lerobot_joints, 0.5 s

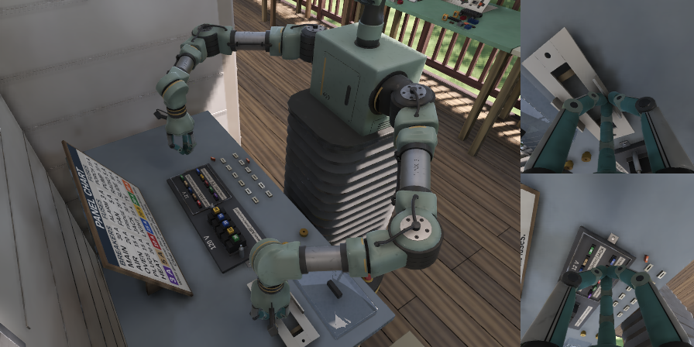R joints 89 42 -95 94 -123 101 17, 530 -237 130, 0 0 -100, -100 -7 0, 0, tips 0 -8 147, 6 3 146, -7 3 146. L joints 75 52 -91 84 -125 91 10, 527 365 40, 0 0 -100, 100 7 0, 0, tips 0 10 146, 5 -4 146, -5 -4 146. Torso joints 385. Base. Camera 726 704 901, -33 -64 -69, -89 46 -1
{"right_j1.pos": 88.6, "right_j2.pos": 41.7, "right_j3.pos": -95.4, "right_j4.pos": 94.0, "right_j5.pos": -122.8, "right_j6.pos": 100.9, "right_j7.pos": 17.2, "right_grip.pos": 0, "right_thumb_x.pos": 0.0, "right_thumb_y.pos": -8.1, "right_thumb_z.pos": 146.9, "right_index_x.pos": 5.9, "right_index_y.pos": 3.5, "right_index_z.pos": 146.3, "right_middle_x.pos": -7.3, "right_middle_y.pos": 2.6, "right_middle_z.pos": 146.4, "left_j1.pos": 75.4, "left_j2.pos": 52.3, "left_j3.pos": -90.8, "left_j4.pos": 84.4, "left_j5.pos": -125.2, "left_j6.pos": 91.2, "left_j7.pos": 10.2, "left_grip.pos": 0, "left_thumb_x.pos": 0.0, "left_thumb_y.pos": 9.9, "left_thumb_z.pos": 146.0, "left_index_x.pos": 5.4, "left_index_y.pos": -4.3, "left_index_z.pos": 145.7, "left_middle_x.pos": -5.0, "left_middle_y.pos": -4.2, "left_middle_z.pos": 145.7, "t1.pos": 385.5, "forward.pos": 0.0, "left.pos": 0.0, "turn_left.pos": 0.0}

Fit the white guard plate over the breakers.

{"right_j1.pos": 88.6, "right_j2.pos": 41.7, "right_j3.pos": -95.4, "right_j4.pos": 93.9, "right_j5.pos": -122.7, "right_j6.pos": 100.8, "right_j7.pos": 17.1, "right_grip.pos": 0, "right_thumb_x.pos": 0.0, "right_thumb_y.pos": -4.4, "right_thumb_z.pos": 144.3, "right_index_x.pos": 2.0, "right_index_y.pos": 1.3, "right_index_z.pos": 144.0, "right_middle_x.pos": -3.8, "right_middle_y.pos": 0.1, "right_middle_z.pos": 144.5, "left_j1.pos": 83.5, "left_j2.pos": 47.4, "left_j3.pos": -90.7, "left_j4.pos": 90.7, "left_j5.pos": -126.2, "left_j6.pos": 101.5, "left_j7.pos": 16.2, "left_grip.pos": 13, "left_thumb_x.pos": 0.0, "left_thumb_y.pos": -10.8, "left_thumb_z.pos": 133.9, "left_index_x.pos": -18.2, "left_index_y.pos": 10.2, "left_index_z.pos": 125.8, "left_middle_x.pos": 17.9, "left_middle_y.pos": 10.2, "left_middle_z.pos": 125.8, "t1.pos": 385.5, "forward.pos": 0.0, "left.pos": 0.1, "turn_left.pos": 0.0}
